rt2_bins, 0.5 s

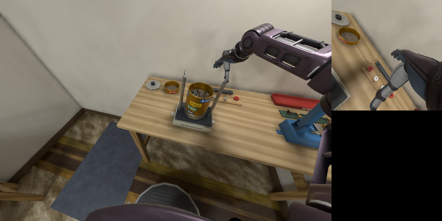R 644 -155 192, -5 -1 -100, 97 25 -5, 81, tips 13 -30 91, 17 108 92, 3 109 92, -11 109 90, -26 104 71. Base. Head 11 50. Camera 128 10 490, 63 13 -76, 19 -98 0

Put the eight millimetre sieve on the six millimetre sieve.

0 128 128 128 128 128 128 0 128 128 128 128 128 128 128 128 128 128 128 128 128 128 128 141 229 117 128 128
